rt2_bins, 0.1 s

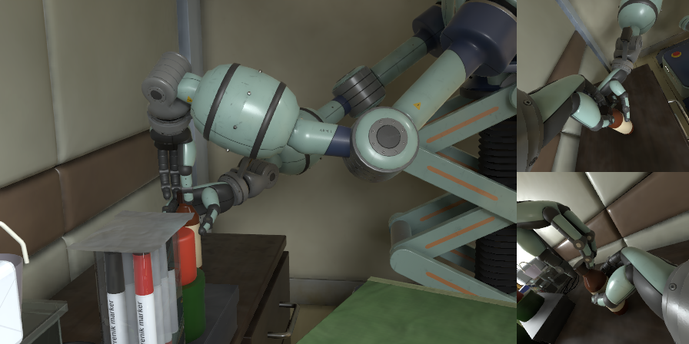R 578 328 83, -9 93 -37, 100 9 0, 36, tips 16 19 124, 24 71 125, 7 71 125, -10 43 56. L 577 333 146, -1 0 -100, -34 94 0, 19, tips 22 -31 125, 21 -67 126, 4 -62 125, -12 -57 122. Camera 256 1283 391, 20 -96 -21, -98 -19 -3

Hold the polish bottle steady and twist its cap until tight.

0 128 128 128 128 128 128 197 128 128 128 128 128 128 128 128 128 128 128 128 128 128 128 128 128 131 206 128 128 128 128 128 128 128 128 128 128 128 128
